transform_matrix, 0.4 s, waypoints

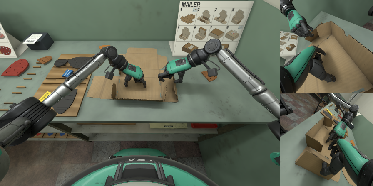R 460 -145 63, 1 8 -100, 5 100 8, 31, tips 15 15 107, 16 78 107, 6 43 74, -10 41 66, -21 39 60. L 474 22 16, 1 -1 -100, 7 100 -1, 60, tips 16 6 124, 15 -95 125, 6 -44 73, -9 -41 64, -21 -39 58. Base. Head 0 50. Camera 119 0 479, 55 0 -83, 0 -100 0
right matrix: -0.999 0.051 0.008 0.460 0.051 0.996 0.079 -0.145 -0.004 0.079 -0.997 0.063; gripper: 0.031; thumb: 0.015 0.015 0.107; index: 0.016 0.078 0.107; middle: 0.006 0.043 0.074; ring: -0.010 0.041 0.066; little: -0.021 0.039 0.060
left matrix: -0.998 0.066 0.006 0.474 0.066 0.998 -0.011 0.022 -0.007 -0.011 -1.000 0.016; gripper: 0.060; thumb: 0.016 0.006 0.124; index: 0.015 -0.095 0.125; middle: 0.006 -0.044 0.073; ring: -0.009 -0.041 0.064; little: -0.021 -0.039 0.058
base: 0.000 0.000 0.000
head: 0.000 0.878

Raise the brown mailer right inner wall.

right matrix: -0.999 0.052 0.007 0.481 0.052 0.995 0.083 -0.148 -0.003 0.083 -0.997 0.094; thumb: 0.015 0.015 0.106; index: 0.015 0.078 0.107
left matrix: -0.998 0.065 -0.003 0.474 0.065 0.998 0.001 0.024 0.003 0.000 -1.000 -0.002; gripper: 0.057; thumb: 0.015 0.002 0.125; index: 0.015 -0.096 0.125; ring: -0.010 -0.041 0.064
head: -0.001 0.877
